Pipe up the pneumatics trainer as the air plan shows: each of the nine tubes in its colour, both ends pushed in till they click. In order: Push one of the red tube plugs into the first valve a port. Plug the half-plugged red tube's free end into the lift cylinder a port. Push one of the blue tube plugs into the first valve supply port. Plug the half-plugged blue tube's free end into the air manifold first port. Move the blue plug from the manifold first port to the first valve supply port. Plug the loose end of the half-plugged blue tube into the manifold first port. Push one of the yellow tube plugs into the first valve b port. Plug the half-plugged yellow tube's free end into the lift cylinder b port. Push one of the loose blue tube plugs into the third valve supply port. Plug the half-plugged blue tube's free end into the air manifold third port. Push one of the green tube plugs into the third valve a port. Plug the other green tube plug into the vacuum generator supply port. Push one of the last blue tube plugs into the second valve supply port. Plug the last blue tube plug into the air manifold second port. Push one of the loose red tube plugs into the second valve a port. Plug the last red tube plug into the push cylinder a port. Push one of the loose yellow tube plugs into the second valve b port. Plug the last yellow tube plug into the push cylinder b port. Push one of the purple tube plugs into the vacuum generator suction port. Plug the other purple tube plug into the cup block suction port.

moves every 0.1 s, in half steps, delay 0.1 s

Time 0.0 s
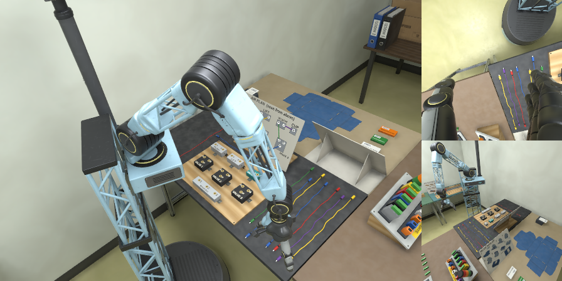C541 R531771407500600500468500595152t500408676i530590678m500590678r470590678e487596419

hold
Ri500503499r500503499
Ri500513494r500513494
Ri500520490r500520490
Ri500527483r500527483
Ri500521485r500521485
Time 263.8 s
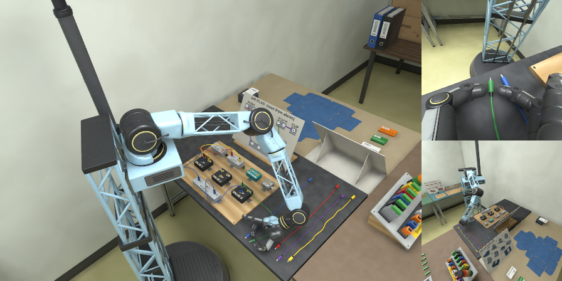C541 R513844457423563496482485597016t500480657i530619662m500519660r470622659e524711518

R500500500t500499501r500502498
R500498502r500502498
Rr500503498
Rr500503498
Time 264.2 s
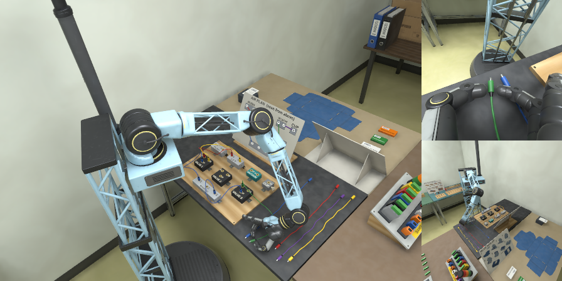C541 R513844457423564496482485597016t500479658i530619662m500519660r470622660e524710518

Rr500503497
Rr500501499
Rt500502500m500498500
Rt500505500m500495500
hold
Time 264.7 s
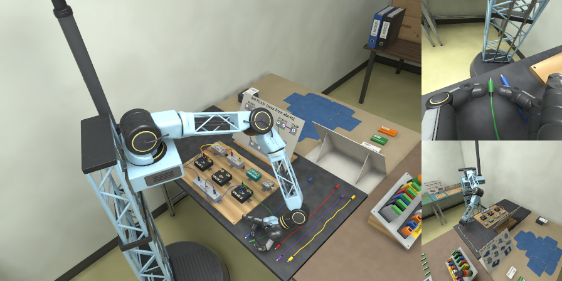C541 R513844457423564496482485597016t500479658i530619662m500518660r470623659e524710518

Rt500504500m500495500
Rt500504500m500495500
Rm500495500
Rt500501499m500497498
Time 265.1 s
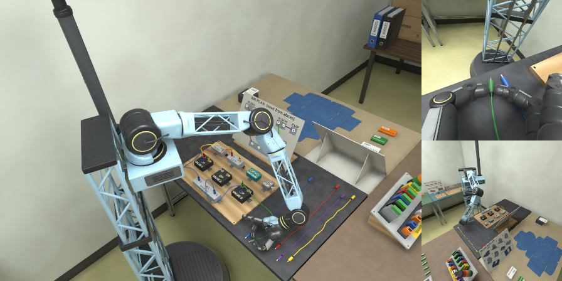C541 R513844457423563496482485597005t500484658i530619662m500513661r470623659e524710518

Rt500505496i500502498m500490493r500498501
Rt500509493i500499501m500484489r500495504
Rt500511493i500495504m500482488r500492506
R500498500i500494504m500481488r500492506
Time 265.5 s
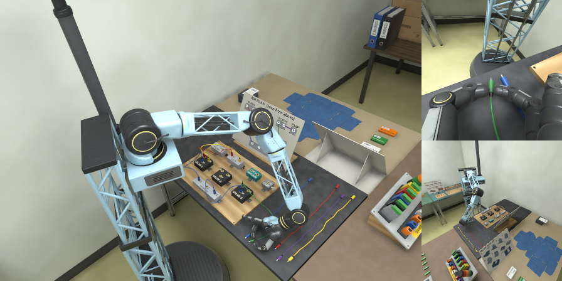C541 R513844457423563496482485597005t500484658i530617664m500512660r470619662e524710518

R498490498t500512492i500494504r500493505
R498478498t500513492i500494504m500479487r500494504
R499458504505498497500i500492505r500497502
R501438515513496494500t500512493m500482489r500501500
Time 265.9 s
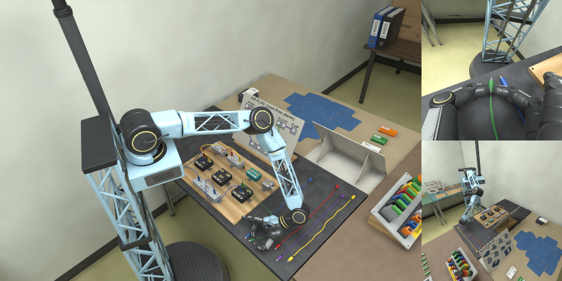C541 R512842457423564497483484597005t500484658i530610669m500512660r470607671e525708518

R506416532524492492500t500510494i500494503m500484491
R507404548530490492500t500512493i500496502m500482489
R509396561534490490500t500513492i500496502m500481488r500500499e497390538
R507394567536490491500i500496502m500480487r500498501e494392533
